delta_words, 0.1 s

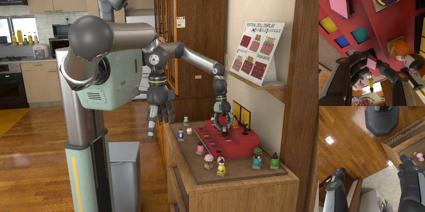R -14 358 901, 0 100 0, 36 0 93, 126, tips 0 -75 145, 23 74 147, 0 74 147, -23 74 147. L 335 592 1436, 9 97 -21, 92 -16 -35, 18, tips 0 18 145, 23 -15 147, 0 -18 147, -23 -13 145. Base. Camera 727, -1 30 95, 100 4 0

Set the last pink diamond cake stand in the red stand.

R right 0 tipaway 0 L down 3 tipaway 0 close 15t500492497i500504499m500507498r500500500 B500500500
